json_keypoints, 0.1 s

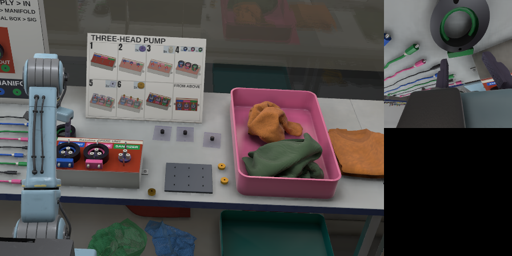R 603 104 53, -17 6 -98, -32 -95 0, 59. Camera -809 -322 1177, 79 -3 -61, 1 -100 5
{"arm": {"points": [622.4, 97.2, 170.7, 615.4, 141.4, 52.6, 589.7, 66.5, 52.6]}}

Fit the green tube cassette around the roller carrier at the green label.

{"arm": {"points": [622.1, 97.9, 168.9, 615.3, 142.0, 50.6, 589.9, 67.0, 50.7]}}
